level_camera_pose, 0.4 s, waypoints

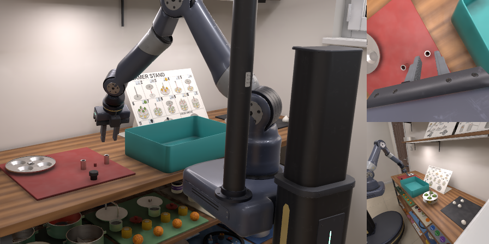R -243 434 1409, -17 92 36, 90 0 44, 31. Base. Camera 543, 1 26 97, 100 -3 0
R439609602483592536590500544031 B500500500

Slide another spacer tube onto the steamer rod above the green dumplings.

R437623604482591536589500545031
